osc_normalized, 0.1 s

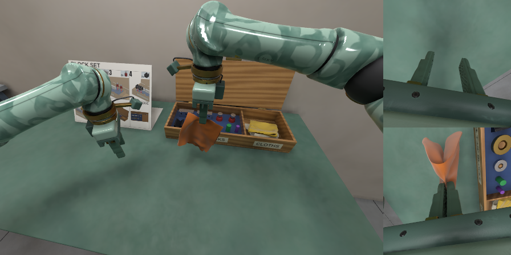R 479 -34 1084, 1 0 -100, 98 -17 1, 3. L 440 222 998, -1 0 -100, -94 -35 1, 43. Base. Head 0 43. Camera 164 0 1341, 73 0 -68, 0 -100 0

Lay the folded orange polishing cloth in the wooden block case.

[0.000, 0.000, 0.000, 0.000, 0.000, 0.000, 0.96, 0.000, 0.000, 0.000, 0.000, 0.000, 0.000, 0.22, 0.048, -0.007, 0.013, 0.000, 0.000]
